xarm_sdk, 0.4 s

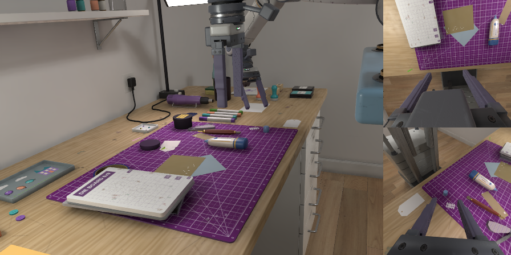R 670 -291 81, -44 55 -71, 78 63 0, 52. L 591 149 216, 0 0 -100, 0 -100 0, 80. Camera 357 762 367, 45 -84 -31, -89 -45 -8
right.set_servo_cartesian([669.8, -291.0, 81.0, -179.8, -44.6, 128.6])
right.set_gripper_position(558)
left.set_servo_cartesian([590.9, 148.6, 215.8, 179.9, -0.1, 0.0])
left.set_gripper_position(850)

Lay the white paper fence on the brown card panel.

right.set_servo_cartesian([677.2, -279.7, 39.6, -180.1, -51.9, 119.8])
left.set_servo_cartesian([590.8, 148.5, 215.9, 179.9, 0.0, 0.0])
